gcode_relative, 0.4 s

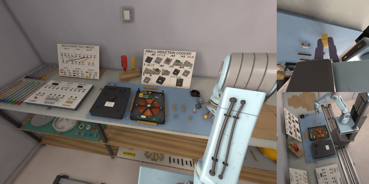R 486 -162 52, 0 0 -100, -91 -42 0, 13. Base. Camera 23 198 599, 74 12 -67, 16 -99 0

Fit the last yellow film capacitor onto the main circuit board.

G91 G1 X29.3 Y90.5 Z17.0 A-0.1 B0.3 C-5.7 S0.0
